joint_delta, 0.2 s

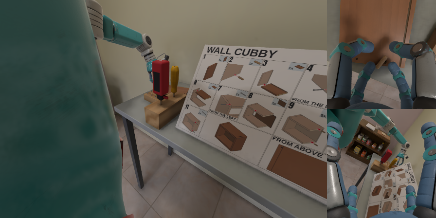R joints 43 36 -12 110 131 -77 61, 342 -94 412, -40 91 -7, 90 37 -24, 126, tips 0 -73 123, 72 0 123, 0 72 123, -72 0 123. L joints 29 75 -38 47 113 -69 54, 440 652 60, 29 -30 -91, -8 -95 29, 34, tips 0 24 123, 24 0 123, 0 -23 123, -24 0 123. Torso joints 500. Base. Head 60 33. Camera 121 77 294, 43 73 -54, 86 -51 0

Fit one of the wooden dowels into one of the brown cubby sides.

L499488499489497505492501t500500500i500500500m500500499r500500500 E499500
